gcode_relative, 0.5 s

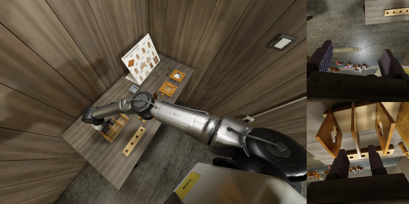R 536 86 955, -21 -6 -98, 29 -96 0, 41. L 352 380 1466, 0 0 -100, 0 -100 0, 94. Base. Head -40 63. Camera 208 -41 1653, 35 -29 -89, -65 -76 0

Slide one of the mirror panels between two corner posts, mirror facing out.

T1 G91 G1 X0.2 Y0.1 Z-27.4 A0.0 B0.0 C0.0 S24.3
